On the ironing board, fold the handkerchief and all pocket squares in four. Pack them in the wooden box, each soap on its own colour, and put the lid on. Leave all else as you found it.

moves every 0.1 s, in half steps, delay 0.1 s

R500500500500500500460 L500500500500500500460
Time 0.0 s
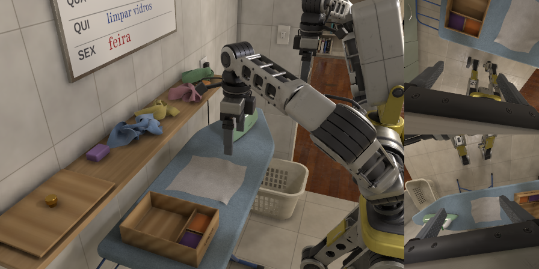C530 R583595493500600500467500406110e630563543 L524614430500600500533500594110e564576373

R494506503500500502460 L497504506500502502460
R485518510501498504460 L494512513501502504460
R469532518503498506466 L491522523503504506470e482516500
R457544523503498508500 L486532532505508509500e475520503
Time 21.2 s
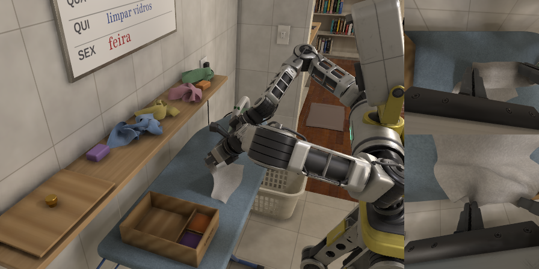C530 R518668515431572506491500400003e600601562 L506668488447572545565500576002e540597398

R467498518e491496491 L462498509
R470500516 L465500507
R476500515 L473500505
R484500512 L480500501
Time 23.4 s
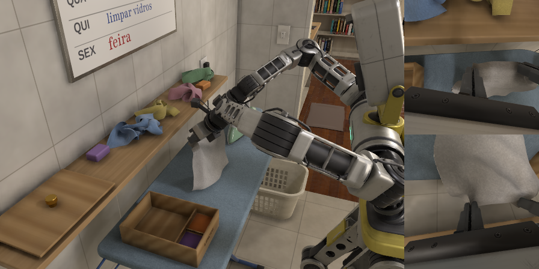C530 R504650521431572506491500400003e600595558 L493649494447572545565500576002e542593402

R497472504 L494472497
R499480504e505486495 L496480497
R499490504 L498488498
R499496504
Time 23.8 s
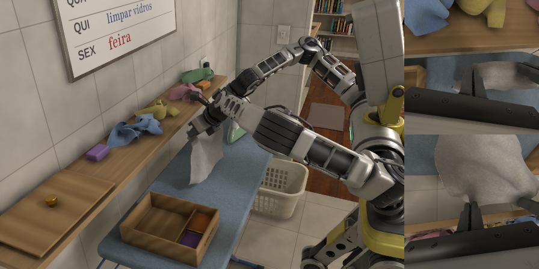C530 R504644521431572506491500400003e601592557 L493644494447572545565500576002e543591402

hold
L497500496
hold
hold
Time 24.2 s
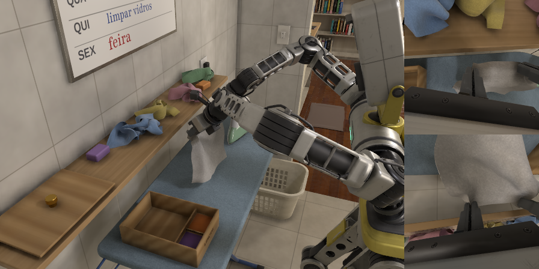C530 R504644521431572506491500400003e601592557 L493644494447572545565501576002e543591402

hold
hold
hold
hold
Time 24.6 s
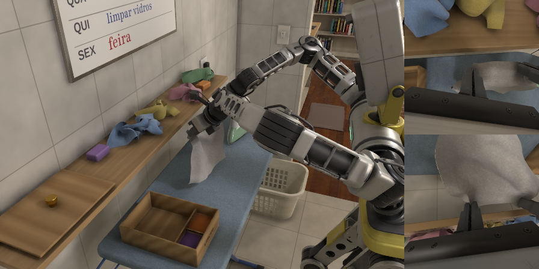C530 R504644521431572506491500400003e601592557 L493644494447572545565500576002e543591402

hold
hold
hold
hold
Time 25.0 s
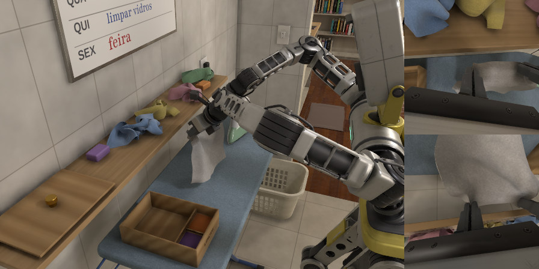C530 R504644521431572506491500400003e601592557 L493644494447572545565500576002e543591402

hold
hold
hold
hold
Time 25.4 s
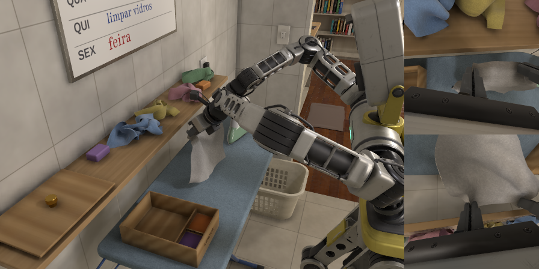C530 R504644521431572506491500400003e601592557 L493644494447572545565500576002e543591402

hold
hold
hold
hold
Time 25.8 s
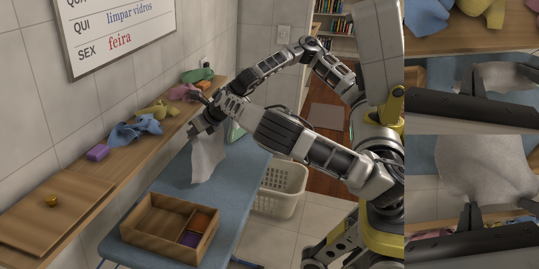C530 R504644521431572506491500400003e601592557 L493644494447572545565500576002e543591402

hold
hold
hold
hold
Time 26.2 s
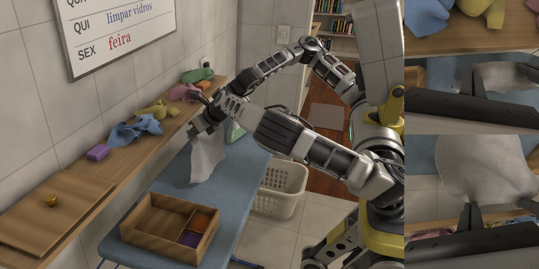C530 R504644521431572506491500400003e601592557 L493644494447572545565500576002e543591402

hold
hold
hold
hold
hold
